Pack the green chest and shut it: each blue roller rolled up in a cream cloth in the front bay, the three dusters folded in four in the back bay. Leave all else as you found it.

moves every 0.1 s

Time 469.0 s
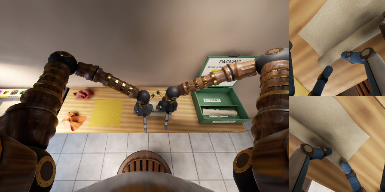C557 R543700348500600508599501489040t500470679i646500658m500530679r354500657e626568332 L500703343500600510599499510039t500528678i643500660m500470678r355500659e409581348 E500556

R499498486 Lt500503501
R499501482 Lt500503501
R499502483
R500504489 Lt500503502
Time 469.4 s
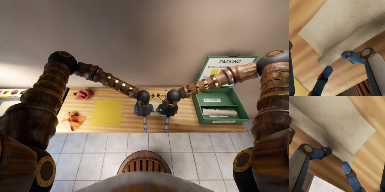C557 R543701342500600508599501489040t500470679i646500658m500530679r354500657e628570331 L500703343500600510599499510039t500529678i643500660m500470678r355500659e409581348 E500556

R500505496
R499505500
R499504500
Lt500504502
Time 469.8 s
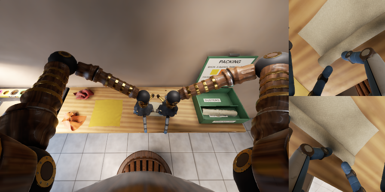C557 R543703342500600508599501489039t500471678i646500658m500530679r354500657e628572331 L500702343500600510599499510039t500529678i643500660m500470678r355500659e409581348 E500556

hold
R500501502 L499501502
R500500505 L499501506
R500500508t500498501 L499500509
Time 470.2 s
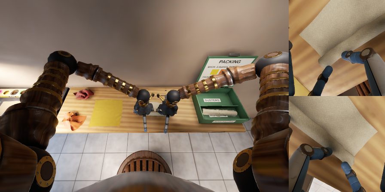C557 R543702343500600509599501489039t500471678i646500658m500530679r354500657e628571331 L500702345500600510599499510040t500529679i643500660m500470678r355500659e409581348 E500556

R500500510 L499500510t500504502
R500500510 L499501510
R499500510 L499501510
R499500509t500497501 L499501509
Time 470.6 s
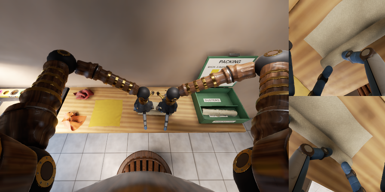C557 R543702348500600508599501489038t500472678i646500658m500530679r354500657e627570332 L500702350500600509599499510040t500530679i643500660m500470678r355500659e409580348 E500556

R500501509 L499502509
R500501508t500496502e495497504 L499502508
R499501507e495498504 L499502507
R499502506e495499504 L499502507
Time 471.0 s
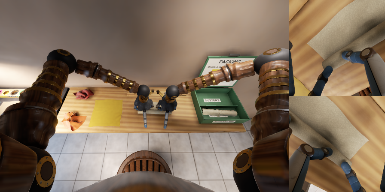C557 R543702352500600508599501489038t500472678i646500658m500530679r354500657e625569332 L500702353500600509599499510041t500530679i643500660m500470678r355500659e409579348 E500556

R499502506 L499502506
R499502504t500495502 L499502505t500502501
R499502502 L499502503
Lt500501500
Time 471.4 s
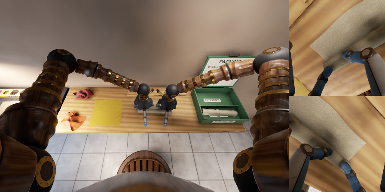C557 R544702354500600508599501488039t500471678i646500658m500530679r354500657e625568333 L500702356500600509599499510041t500531680i643500660m500470678r355500659e410579348 E500556

R499501499t500495503 L499501499
hold
Rt500494503
L500499499t500499500
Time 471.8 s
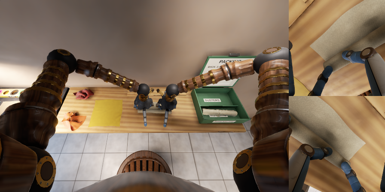C557 R544702354500600509599501489039t500471679i646500658m500530679r354500657e625568333 L499702356500600509599499510041t500531679i643500660m500470678r355500659e410579348 E500556

Rt500494502 L500495499
L500490498
L499492493
L499497487
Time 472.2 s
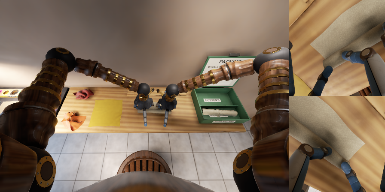C557 R544702354500600509599501489040t500470679i646500658m500530679r354500657e625568333 L500700354500600509599499510041t500530679i643500660m500470678r355500659e409578348 E500556

L499501485
L499502486
L499503491
L500504496
